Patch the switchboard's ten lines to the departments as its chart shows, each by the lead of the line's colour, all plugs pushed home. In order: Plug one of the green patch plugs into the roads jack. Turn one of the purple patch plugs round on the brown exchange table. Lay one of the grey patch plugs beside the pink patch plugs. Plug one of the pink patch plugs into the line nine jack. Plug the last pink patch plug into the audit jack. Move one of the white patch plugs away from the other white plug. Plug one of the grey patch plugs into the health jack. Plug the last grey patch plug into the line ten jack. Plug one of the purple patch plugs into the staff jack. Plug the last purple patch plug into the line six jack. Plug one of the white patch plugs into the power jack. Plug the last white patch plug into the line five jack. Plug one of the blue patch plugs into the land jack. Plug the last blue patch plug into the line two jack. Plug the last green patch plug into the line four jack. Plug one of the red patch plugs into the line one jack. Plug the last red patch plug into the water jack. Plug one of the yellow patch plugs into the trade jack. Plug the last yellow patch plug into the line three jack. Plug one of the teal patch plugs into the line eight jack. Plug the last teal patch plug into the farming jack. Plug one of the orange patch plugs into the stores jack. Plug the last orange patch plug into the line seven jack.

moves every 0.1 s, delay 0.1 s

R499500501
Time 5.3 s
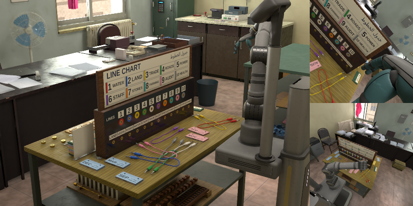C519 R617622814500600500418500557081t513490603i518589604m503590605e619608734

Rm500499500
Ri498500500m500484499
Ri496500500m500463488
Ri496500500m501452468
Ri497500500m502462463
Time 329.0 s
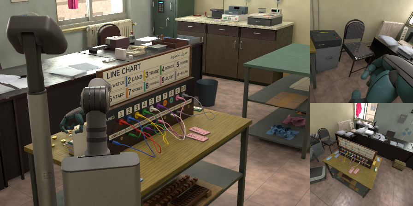C519 R412661630494589455401500514015t514520590i514559592m505536562e441608575

B535557457
B537559455
B538562454
B539564452
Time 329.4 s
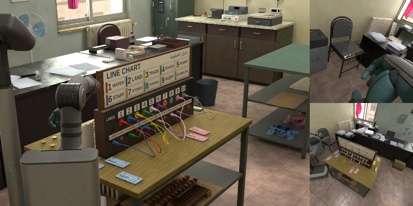C519 R397661645489589456403500526015t514520590i514559592m505536562e419608587

B540565451
B542566450
B542566450
B542567449
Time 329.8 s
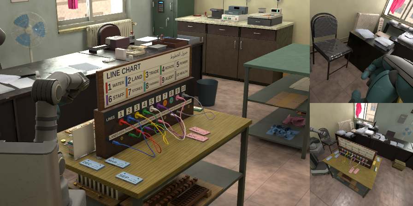C519 R382661664483589458408500539015t514520590i514559592m505536562e395608603

B542567449
B542567450
B541566450
B541565451
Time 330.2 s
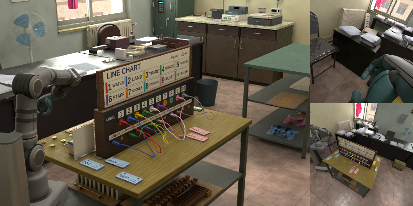C519 R369661686477589461415500552015t514520590i514559592m505536562e374608623

B540564452
B539562453
B537560454
B536558457
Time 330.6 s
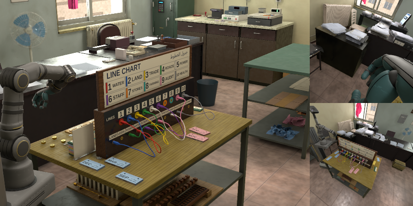C519 R361661707472589465423500563015t514520590i514559592m505536562e358608645

B534555459
B532552461
B530549463
B528546465
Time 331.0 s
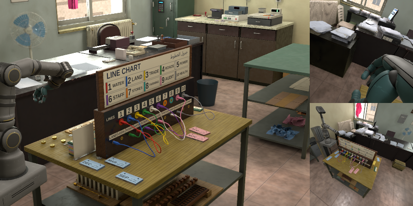C519 R356661727468589468430500572015t514520590i514559592m505536562e346608664

B526542468
B523538471
B520534475
B517530478
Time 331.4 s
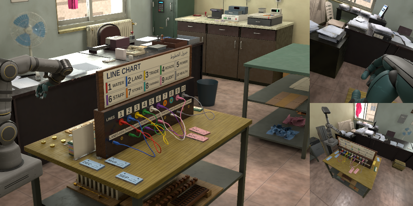C519 R354662742465589471437501578015t514520590i514559592m505536562e339608680

B515526481
B512521484
B510516488
B507511492
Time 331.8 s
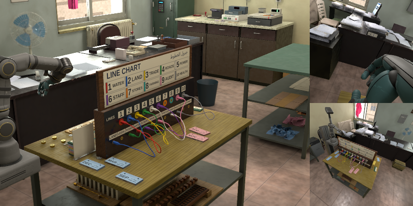C519 R354662751464589473441501581015t514520590i514559592m505536562e335608688

B504506496
hold
hold
hold
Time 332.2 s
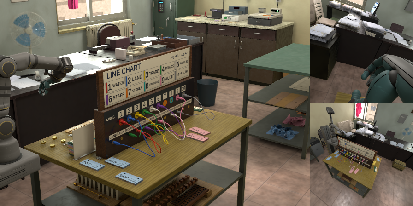C519 R354661752463589473442500582015t514520590i514559592m505536562e335608690

hold
R503504503
R507509505
R513517509500499500500
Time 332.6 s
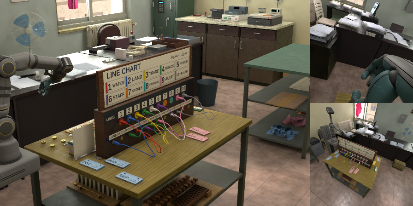C519 R354662753463589473442500582015t514520590i514559592m505536562e336609691

R518523513500498500500
R524532519
R528539523500498501500
R531544525500497501500
